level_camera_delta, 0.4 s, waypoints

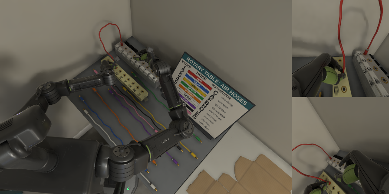R -40 839 638, -81 52 28, 40 13 91, 13, tips 15 27 125, 15 67 126, 7 43 74, -10 40 66, -21 39 59. L -184 959 656, 38 75 54, 82 0 -58, 0, tips 17 -36 125, 17 -53 126, 6 -45 63, -10 -42 56, -22 -42 51. Base. Camera 1034, 1 91 42, 100 -1 0

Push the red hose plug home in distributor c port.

R502504482495501490499t500500500i500500500m500500500r500500500l501500499 L501498501498500501510t498509500i498486500m500501510r500502510l501503505 B500500500
